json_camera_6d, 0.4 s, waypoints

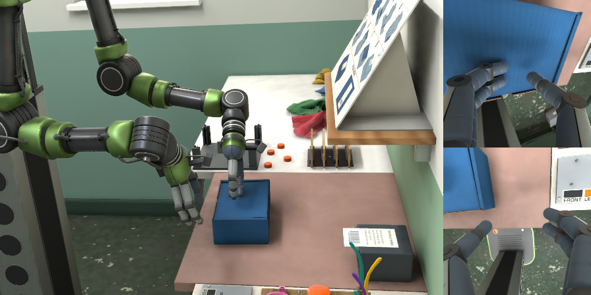R -57 136 1299, 35 84 42, -10 48 -87, 70, tips 0 -44 146, 12 43 146, -12 43 147. L 34 115 1485, 2 100 1, -12 2 -99, 27, tips 0 22 145, 12 -21 146, -12 -22 147. Base. Camera 776, -7 -92 -39
{"right": {"position": [-0.057, 0.136, 1.299], "rotation": [0.932, -0.259, -0.253, -0.102, 0.482, -0.870], "gripper": 0.070, "thumb": [0.000, -0.044, 0.146], "index": [0.012, 0.043, 0.146], "middle": [-0.012, 0.043, 0.147]}, "left": {"position": [0.034, 0.115, 1.485], "rotation": [0.993, -0.022, -0.119, -0.118, 0.017, -0.993], "gripper": 0.027, "thumb": [0.000, 0.022, 0.145], "index": [0.012, -0.021, 0.146], "middle": [-0.012, -0.022, 0.147]}, "base": [0.000, 0.000, 0.000]}

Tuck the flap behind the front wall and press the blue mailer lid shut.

{"right": {"position": [-0.057, 0.136, 1.299], "rotation": [0.932, -0.258, -0.253, -0.103, 0.481, -0.871], "gripper": 0.070, "thumb": [0.000, -0.044, 0.145], "index": [0.012, 0.043, 0.146], "middle": [-0.012, 0.043, 0.147]}, "left": {"position": [0.033, 0.098, 1.483], "rotation": [0.993, -0.021, -0.118, -0.118, 0.016, -0.993], "gripper": 0.029, "thumb": [0.000, 0.022, 0.145], "index": [0.012, -0.021, 0.147], "middle": [-0.012, -0.026, 0.148]}, "base": [0.000, 0.000, 0.000]}
